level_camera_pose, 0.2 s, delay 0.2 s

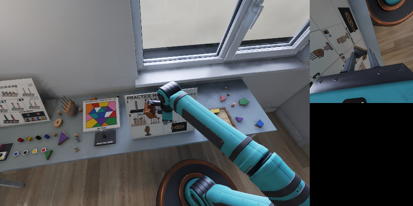R 64 699 384, -1 100 0, -2 0 -100, 34. Camera 898, 1 82 58, 100 -1 0
R516675346499600500498500400034

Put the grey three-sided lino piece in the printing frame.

R545671353500600500447500415032
